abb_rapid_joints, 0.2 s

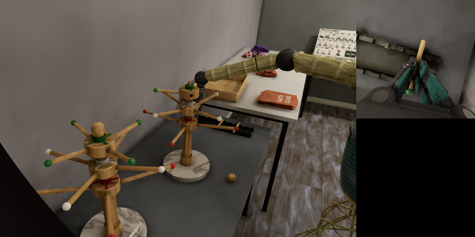R joints 88 38 68 55 -58 -67 -86, 941 -362 33, -2 31 -95, 100 6 0, 10. Torso joints 618. Camera 330 903 756, 44 -76 -47, -86 -51 2
MoveAbsJ [87.7,38.1,67.5,55.0,-58.0,-67.1,-85.8], vmax, fine, tool0;
g_MoveTo 10.2;
Set_torso [617.8];

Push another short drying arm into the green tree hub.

MoveAbsJ [88.3,38.3,67.3,55.6,-57.9,-67.4,-85.4], vmax, fine, tool0;
g_MoveTo 0.5;
